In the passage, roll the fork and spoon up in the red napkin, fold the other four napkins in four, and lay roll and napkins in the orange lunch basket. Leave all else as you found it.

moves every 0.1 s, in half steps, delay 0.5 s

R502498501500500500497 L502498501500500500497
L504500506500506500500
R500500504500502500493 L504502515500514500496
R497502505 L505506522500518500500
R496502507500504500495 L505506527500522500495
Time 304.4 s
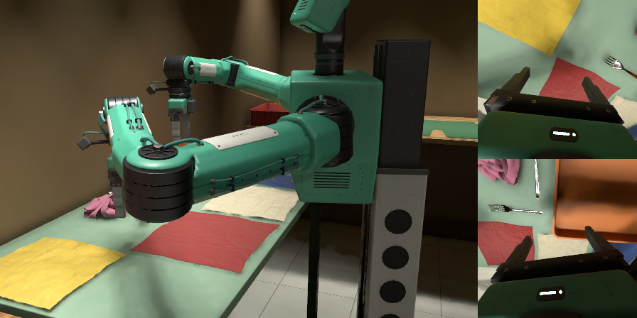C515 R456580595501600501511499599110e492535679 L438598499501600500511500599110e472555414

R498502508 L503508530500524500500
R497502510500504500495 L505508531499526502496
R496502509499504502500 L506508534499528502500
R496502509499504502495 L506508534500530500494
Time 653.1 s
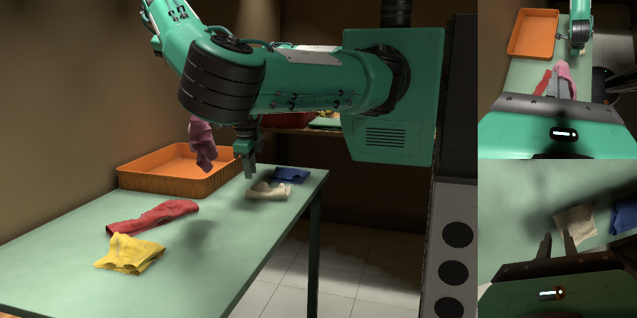C515 R509604584510597524535474590024e531522654 L473527526514570570592517464002e496516405

hold
hold
hold
hold
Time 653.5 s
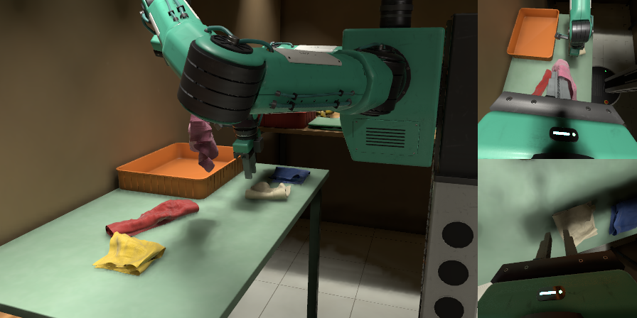C515 R509604584510597524535474590024e531522654 L473527526514570570592517464002e496516405

hold
hold
hold
hold
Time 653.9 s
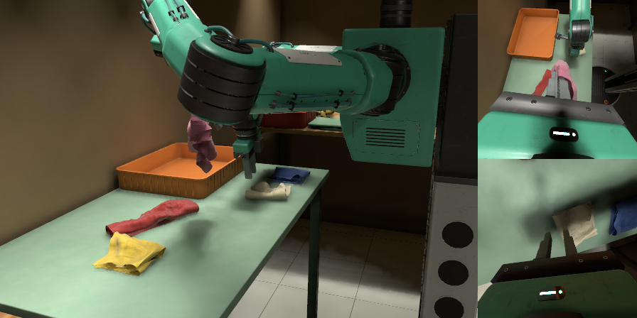C515 R509604584510597524535474590024e531522654 L473527526514570570592517464002e496516405

R497492496495500506500
R493486492487500513500
R490482488483500516500
R489482486482498518505
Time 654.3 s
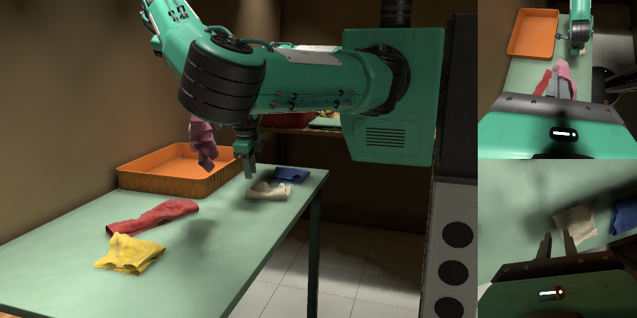C515 R509604584510597524535474590024e531522654 L473527526514570570592517464002e496516405

R487480485480498522500
R487478485480498523500
R486474484478496522500
R484474483477494524505
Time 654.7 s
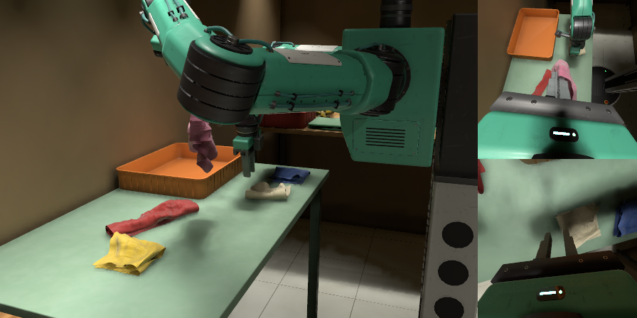C515 R507603583505598520537480591024e533521656 L472527526514570570592517464002e496516405

R485474481476494526500
R485472481474494525500
R485470481474492525500
R483468480475492528505
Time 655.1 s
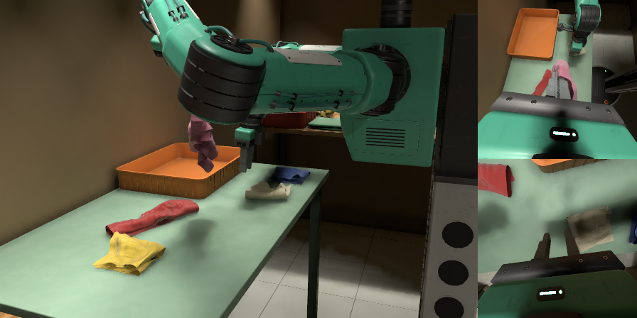C515 R504598579488599504537501593029e538522662 L472527526514570570592517464002e496516405

R485468481476490526500
R485468481476488526500e534514526
R485468481476488526500
R486468482476488526504
